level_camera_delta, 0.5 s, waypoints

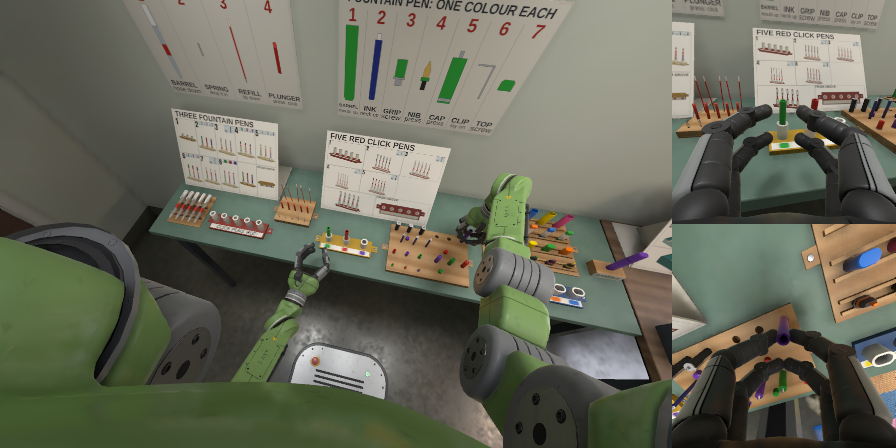R 451 766 414, 0 100 0, 83 0 -56, 8, tips 18 -12 146, 18 12 146, -18 6 144, -18 -7 144. L -59 755 353, 37 2 93, 93 0 -37, 26, tips 18 21 147, 18 -21 147, -18 -21 147, -18 21 147. Base. Camera 833, 0 86 52, 100 0 0

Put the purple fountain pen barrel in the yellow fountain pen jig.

R500494499500500500492t500508497i500489496m500497499r500503499 L500500500500500500501t500501500i500500500m500500500r500500500 B500500500
